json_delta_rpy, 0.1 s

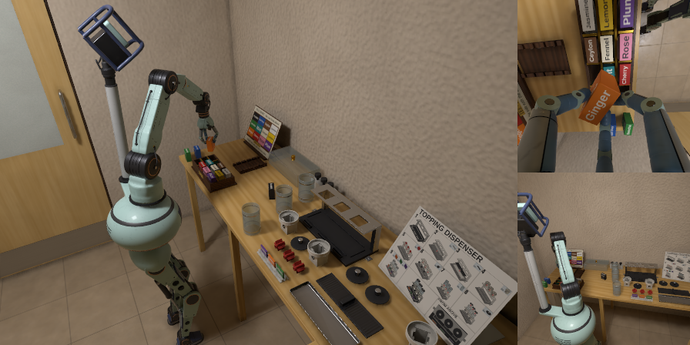R 407 322 210, 4 -2 -100, -82 57 -4, 29, tips 0 -30 147, 16 11 144, -14 11 145. Base. Camera -169 -1472 1130, 38 76 -53, 88 -47 -5

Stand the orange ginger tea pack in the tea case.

{"arm": {"position": {"x": -13.3, "y": 15.1, "z": -6.7}, "rotation": {"roll": -0.1, "pitch": 0.2, "yaw": 5.7}, "grip": 0.10}}
